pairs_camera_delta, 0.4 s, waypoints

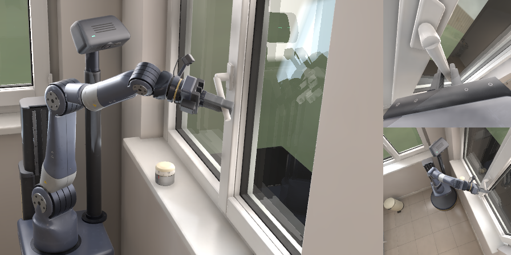R 92 -51 1608, 94 32 -9, 5 -40 -92, 17. Camera 952, 5 -92 -39

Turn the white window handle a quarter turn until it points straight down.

position x=-13 y=+8 z=+45 rotation rx=+23.0 ry=-3.6 rz=+8.7 grip=-17
